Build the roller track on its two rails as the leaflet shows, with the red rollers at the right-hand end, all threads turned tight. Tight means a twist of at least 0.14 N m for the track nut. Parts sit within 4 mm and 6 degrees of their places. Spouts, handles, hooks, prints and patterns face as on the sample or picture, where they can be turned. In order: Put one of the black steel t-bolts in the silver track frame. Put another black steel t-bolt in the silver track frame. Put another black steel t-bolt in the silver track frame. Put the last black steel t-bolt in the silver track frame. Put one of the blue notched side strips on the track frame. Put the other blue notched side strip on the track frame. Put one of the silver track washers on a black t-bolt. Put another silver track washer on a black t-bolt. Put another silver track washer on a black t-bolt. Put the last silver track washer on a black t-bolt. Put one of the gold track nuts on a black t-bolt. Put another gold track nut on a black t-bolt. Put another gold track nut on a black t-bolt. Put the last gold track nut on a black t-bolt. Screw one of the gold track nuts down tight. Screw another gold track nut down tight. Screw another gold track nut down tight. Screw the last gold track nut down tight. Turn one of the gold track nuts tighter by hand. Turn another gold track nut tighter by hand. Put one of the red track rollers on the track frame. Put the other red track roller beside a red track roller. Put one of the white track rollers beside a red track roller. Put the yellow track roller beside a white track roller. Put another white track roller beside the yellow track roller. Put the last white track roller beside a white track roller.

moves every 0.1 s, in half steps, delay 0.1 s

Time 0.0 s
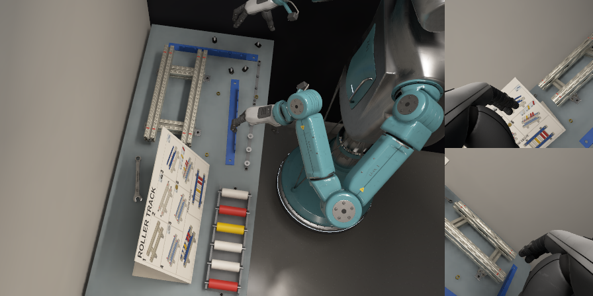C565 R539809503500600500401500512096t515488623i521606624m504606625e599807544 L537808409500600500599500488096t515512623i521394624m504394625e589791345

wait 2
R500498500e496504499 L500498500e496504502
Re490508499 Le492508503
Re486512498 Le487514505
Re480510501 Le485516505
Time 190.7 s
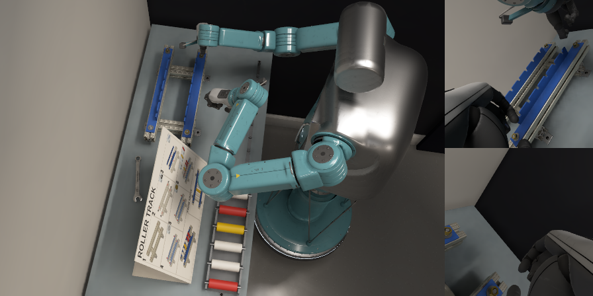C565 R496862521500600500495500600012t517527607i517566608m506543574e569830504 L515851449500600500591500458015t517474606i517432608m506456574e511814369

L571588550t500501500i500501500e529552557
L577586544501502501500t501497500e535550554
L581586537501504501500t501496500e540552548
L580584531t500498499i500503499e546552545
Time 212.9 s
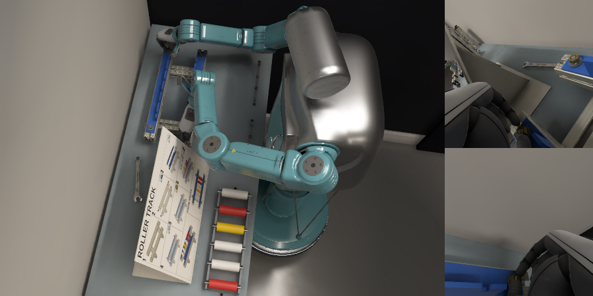C565 R464877525500600500427500569002t518534606i518558608m506544564e552850519 L486877438500600500532500595008t518470607i518437608m507457574e510816394

R500502500500502500500t501507497m500501499 L500500500500500500500
hold
hold
R500500500500504500500t501506497i501495497 L500502500500488500500t500497500i501503500e502494507
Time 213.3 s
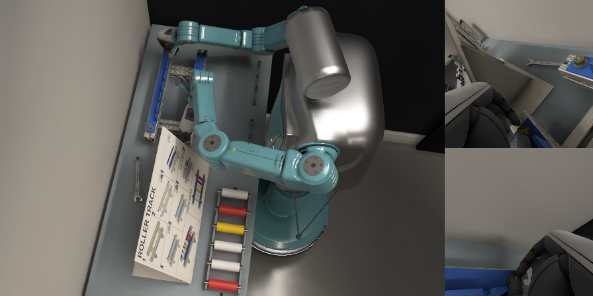C565 R464878525500600500430500571002t518534606i518558608m506545563e551850519 L486877438500600500530500595008t518470607i518437608m507457574e510816394

R501500501500506500500t500502499i500498499 L499502501500480500500t500495500i501505500
R500502503500500500500t500499500i500501500 L499500501500490500500i501505500
R499502501500484500500 L500500500500510500500i500504500
R499502501501446499500t500497500i500502500 L497500497500554500500t500498498i500503498
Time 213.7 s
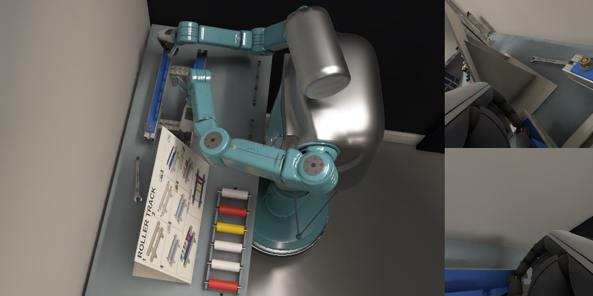C565 R464878526500600499431500572003t518534606i518558608m506545563e551850518 L486877438500600500522500598003t518467607i519441608m507457574e511815396

R499500501501408499500t500497501i500503500 L497502497500596500500t501492494i502509494m500500497e478508436
R497500500500388500500t500496501i500503500 L497502497500614500500t502486491i503513491e481522414
R497500497499384501500t500498500 L497500497500618500500t501487493i502511493m500500497e484520406
R497498497497384500500t500500499i499502500m500499505e497448560 L496500499500618500500t501486493i502512494m500500497
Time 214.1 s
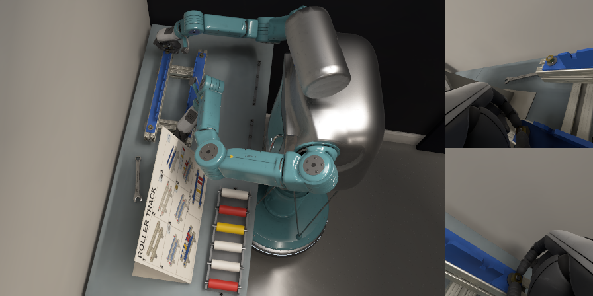C565 R463878526501600501406501534007t518531607i518561608m506545563e557845530 L485878438500600500565500576001t518466606i519442607m507457572e507817384

R497498500497384500500m500499506 L497500500500618500500t501487494m500500497
R497498500499386501500t500501500m500500506 L496500502500618500500t501488494i502511494m500500497
R496498499499386501500m500500506 L496500502500618500500t501489494i501510494m500500497e485448410
R497498497497384500500m500499505 L499500501500618497500t501490495i502509495m500500497
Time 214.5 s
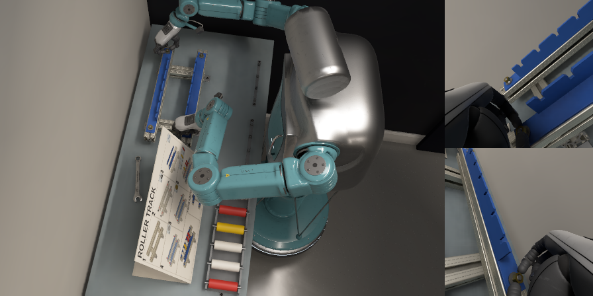C565 R463878525501600501418501443009t518530606i518563608m506544568e552834539 L485878438500600500599500489001t518466606i519442607m507457568e503812364

R497498497497392500500 L497500503500610497500m500500497e491438445
R498496496499432501500m500500502 L496500502501570499500t501491495i502508496
R501498499501474501500 L499498501503526500500m500499498
L500498500
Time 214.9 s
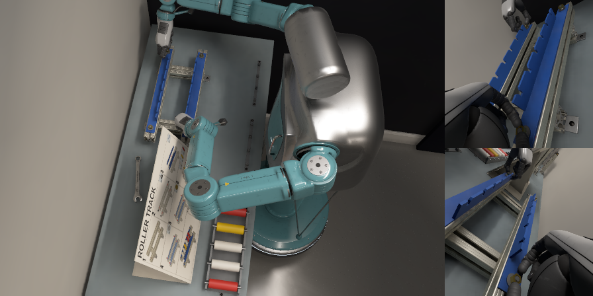C565 R462877524500600499475499403008t518530606i518563608m506543573e533826534 L484878438500600499566500425001t518466606i520442608m507457564e501801353

Lt501492496m500499499
R499500501500498500500t500503500i501497500m500500501 Lt500494497i500506497
R499502501500492500500t500505500i501495500 L500500500500504500500t500498499i500502499
R500502500500486500500i501495500 L499500501500508500500t500501500i500499500
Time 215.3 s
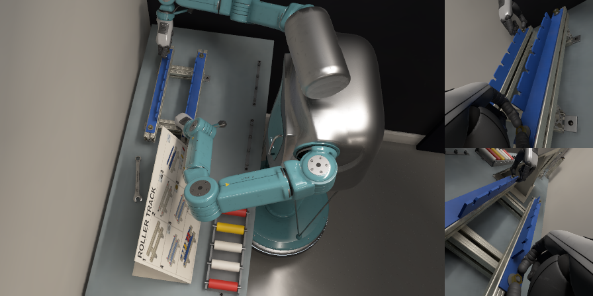C565 R463878525500600500477500403007t518531606i518563608m507544574e533825534 L484878438500600500565500424002t518466606i519442608m507456563e501801352

R500502500501494499500i500496500 L499500501500500500500t500501500
R499500501501512499500t500500499i500497498 L500500500499484499500t500502501i500498500
R500502503500554500500t500506496i501492495m500500497 L501502499499446499500t500503501i500497500e503532517
R502502504500594500500t502513492i503487491 L501502499500408500500t500504500i500497500
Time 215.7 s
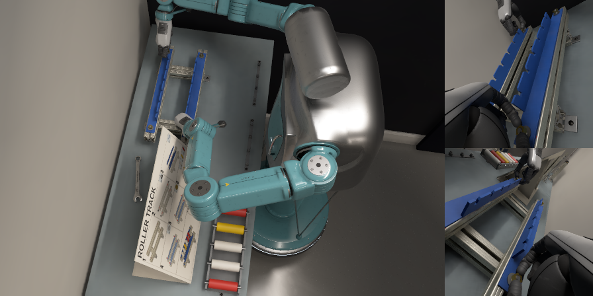C565 R462878525500600500479500402002t518534607i518559608m507544574e532825533 L484878438500600500567500425004t518467607i519441608m507456563e501801352

R503500503500610500500i502488493m500500497 L503500500501390501500t500502499i500497500m500501502e508556562
R503500503499612501500t501513494m500500497e591542514 L503498500500388500500t500500499i499498500m500501505
R501500501499612501500t501512494i502488494m500500497e570554483 L501498499499390501500m500501507
R503500500499614501500t501511495m500500497 L503500497499390501500m500500506
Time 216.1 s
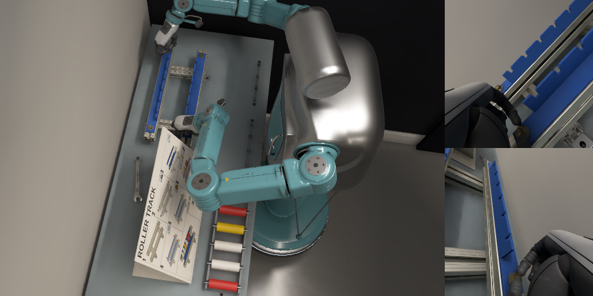C565 R463878525501600501419501441001t518534606i518558607m507544571e551834540 L485878438501600501599499488008t518470606i519437608m507456565e503812364

R503502500500616500500t501510495i502489495m500500497e527556451 L504502498499388501500m500500506
R501502501501618501500t501509495i502490495m500500497 L504500501497386500500
R503502503501620501500i502491495m500500497 L504500501499384499500e525500594
R503502500501616501500t501508496m500500497 L504502501499388499500e510462586
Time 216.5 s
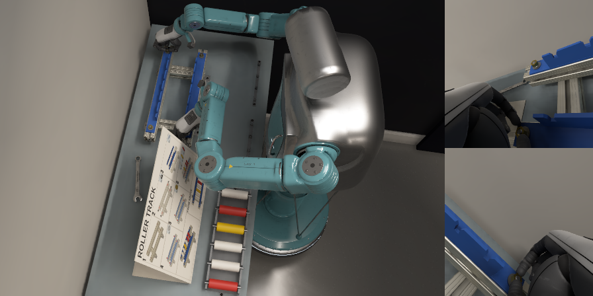C565 R463878526501600500402501521001t518534606i518558608m507544567e557845530 L485878438500600500576499565008t518470606i518437608m507457573e509821382

R501500499500580500500i502492496 L501498501499424501500e505464556
R501500499500536500500t501507497m500501498 L501498501499468501500
hold
Ri500493496
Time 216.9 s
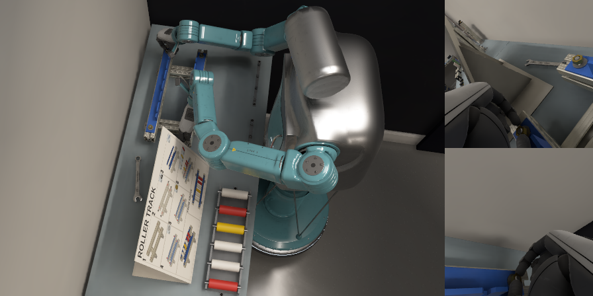C565 R464878526500600499429501570001t517534606i519558608m507544564e551850517 L486878438500600500531500595008t518470606i518437608m507457574e510816395

hold
Rt501506497
hold
Rt501504498i501496498 L499500499500498500500t500496500i500505500
